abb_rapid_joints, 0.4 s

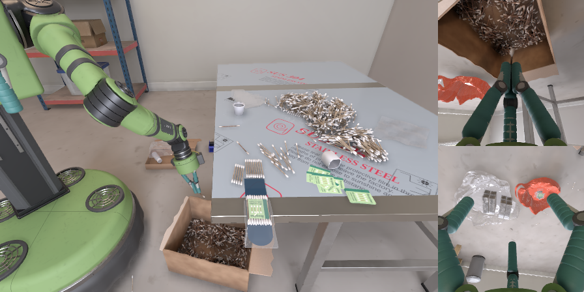R joints 113 8 -93 61 -70 101 -126, 530 -22 786, 0 0 -100, 0 100 0, 102. L joints 64 -5 135 91 149 59 79, 367 400 273, 36 0 -93, -38 91 -15, 3. Torso joints 376. Camera 826 19 881, -55 61 -57, 76 65 -3
T_ROB_R: MoveAbsJ [112.9,7.9,-92.7,60.6,-70.3,101.3,-125.7], vmax, fine, tool0;
T_ROB_R: g_MoveTo 101.9;
T_ROB_L: MoveAbsJ [64.2,-4.9,135.5,90.7,149.2,58.5,79.3], vmax, fine, tool0;
T_ROB_L: g_MoveTo 2.8;
Set_torso [376.0];

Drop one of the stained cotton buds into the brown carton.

T_ROB_L: MoveAbsJ [47.2,-2.8,131.6,58.4,154.4,39.7,87.5], vmax, fine, tool0;
T_ROB_L: g_MoveTo 0.0;
